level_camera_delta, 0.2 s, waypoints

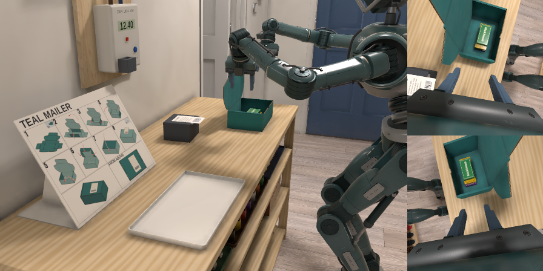R 276 352 1891, -17 91 -38, -93 -2 37, 40. L 149 352 1547, 10 90 41, 95 3 -30, 66. Base. Camera 556, 0 34 94, 100 0 0

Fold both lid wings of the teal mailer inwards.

R473489525485496503500 L463489497513504493500 B500500500
